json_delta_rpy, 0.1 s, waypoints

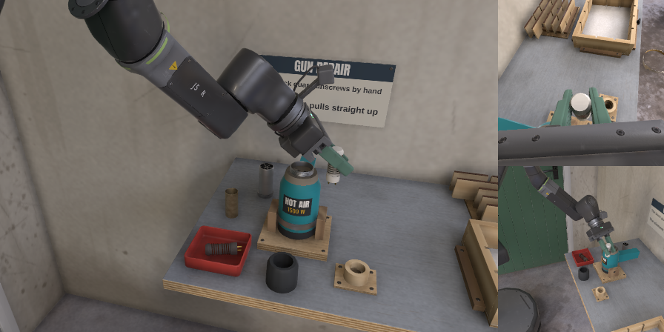R 481 -561 210, -3 -74 -67, -100 5 0, 23. Camera -99 -324 539, 87 -11 -49, -12 -99 1

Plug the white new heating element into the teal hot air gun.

{"arm": {"position": {"x": 40.0, "y": 23.6, "z": 11.0}, "rotation": {"roll": 0.1, "pitch": 0.3, "yaw": 0.3}, "grip": 0.10}}
